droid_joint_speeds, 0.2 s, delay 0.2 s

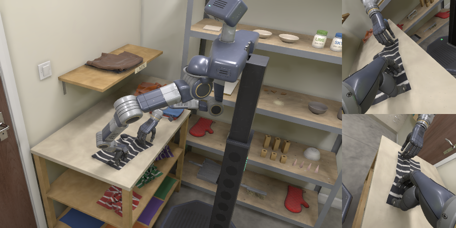R joints -48 3 26 81 29 -58 -54, 387 22 833, 1 2 -100, 41 91 2, 38, tips 15 20 124, 21 73 125, 4 73 125, -13 74 121, -28 76 109. L joints 44 73 -141 58 -18 46 58, 432 244 833, -1 -2 -100, 4 100 -2, 38, tips 15 -20 124, 21 -73 125, 4 -73 125, -12 -74 122, -27 -76 110. Torso joints 731. Base. Camera -208 1265 1837, 30 -81 -50, -92 -39 7

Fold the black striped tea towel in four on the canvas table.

[0.03, 0.05, 0.02, -0.14, 0.05, 0.01, -0.17, 0.60, 0.000, 0.000, 0.000, 0.000, 0.000, 0.000, 0.000, 0.000, 0.000, 0.000, 0.000, 0.000, 0.000, 0.000, 0.000, 0.01, -0.14, 0.10, -0.16, -0.14, 0.08, -0.03, 0.61, 0.000, 0.000, 0.000, 0.000, 0.000, 0.000, 0.000, 0.000, 0.000, 0.000, 0.000, 0.000, 0.000, 0.000, 0.000, -0.006, 0.000, 0.000, 0.00]
